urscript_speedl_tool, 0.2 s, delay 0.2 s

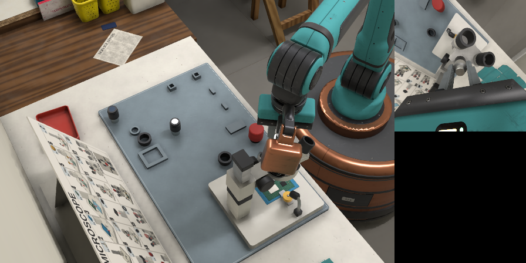R 164 933 665, -1 100 -1, 99 1 -12, 28. Camera 1183, -1 80 59, 100 2 0

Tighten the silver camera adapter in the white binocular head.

speedl(in_tool([0.000, 0.000, 0.000, 0.00, -0.03, 0.90]), a=5)
rq_move(254)
